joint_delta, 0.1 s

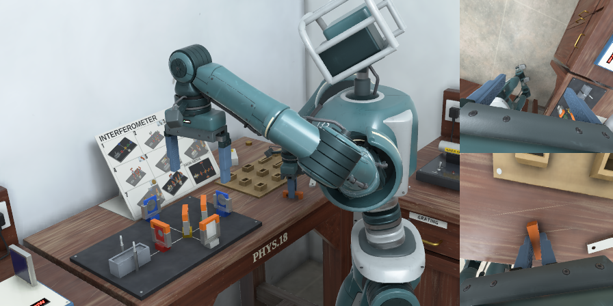R joints 40 102 -86 122 -109 47 41, 220 -453 868, 0 0 -100, -23 -97 0, 15. L joints 160 61 -127 94 -58 115 -89, 360 378 1329, 0 1 -100, 89 -46 0, 110. Torso joints 476. Base. Camera 137 1479 1824, 13 -91 -38, -99 -12 -7

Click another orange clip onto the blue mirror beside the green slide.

R517517534526530544508486 L500501500500499500499500 B500500500
